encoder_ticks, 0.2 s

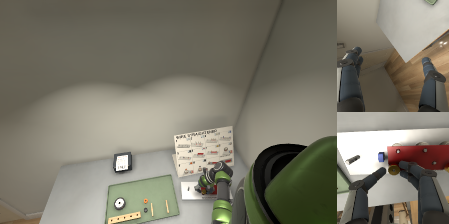R joints 48 4 75 36 -94 66, 372 -452 861, 0 -2 -100, -45 -89 1, 28, tips 0 -23 146, 12 22 147, -12 22 147. L joints 10 -25 138 0 -105 0, 401 277 1104, 73 12 -67, -66 -12 -74, 126, tips 0 75 145, 12 -74 147, -12 -74 147. Torso joints 821. Base. Camera 105 -45 1838, 67 -39 -63, -51 -86 0
2599,2088,2900,2463,983,2795,28,0,-23,146,12,22,147,-12,22,147,2165,1766,3616,2051,851,2043,126,0,75,145,12,-74,147,-12,-74,147,821,0,0,2048

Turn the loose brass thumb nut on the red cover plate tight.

2559,2158,2813,2316,807,2480,28,0,-23,145,12,22,147,-12,23,147,2165,1766,3616,2050,851,2043,126,0,75,145,12,-74,147,-12,-74,147,821,0,0,2048
